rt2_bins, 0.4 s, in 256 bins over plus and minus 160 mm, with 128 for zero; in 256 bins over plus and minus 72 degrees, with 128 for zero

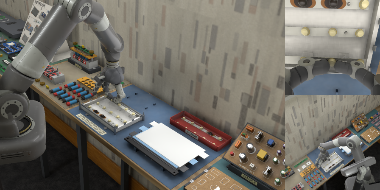R 472 332 40, -1 -1 -100, -45 89 0, 7, tips 0 -17 157, 30 106 171, 0 13 160, -30 105 171. Base. Camera 222 -1080 899, 23 83 -50, 97 -25 3

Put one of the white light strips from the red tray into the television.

0 128 128 123 128 128 128 255 128 128 128 128 128 128 128 128 128 128 128 128 128 128 128
